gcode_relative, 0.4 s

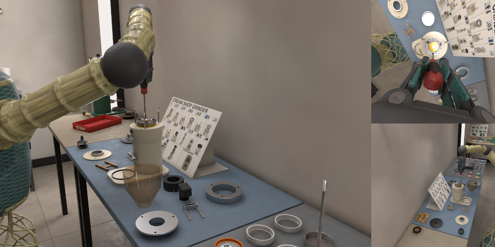R 628 -130 417, 0 -2 -100, 80 -60 1, 31. Base. Camera 151 -1365 594, 46 85 -27, 88 -48 -1

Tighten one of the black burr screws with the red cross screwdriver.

G91 G1 X-0.2 Y1.3 Z-16.8 A-0.1 B0.0 C-3.0 S0.0
